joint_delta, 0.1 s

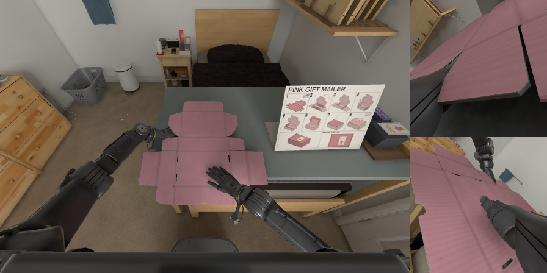R joints -11 34 -38 121 11 -37 10, 353 -65 796, 21 18 -96, 74 62 27, 25, tips 47 87 62, 23 120 82, 4 129 86, -15 121 82, -34 104 71. L joints 43 24 -48 44 104 -46 -81, 609 162 772, 13 -22 -97, -49 83 -26, 24, tips 46 -88 62, 23 -121 81, 4 -128 85, -15 -122 82, -34 -103 72. Torso joints 773. Base. Head 0 52. Camera 128 0 1436, 61 0 -79, 0 -100 0

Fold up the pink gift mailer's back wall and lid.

R579478478417547516481501t500500500i500500500m500500500r500500500l500501499 L499501500502500500501499t500500500i500500500m500499500r500500501l500500499 B500500500
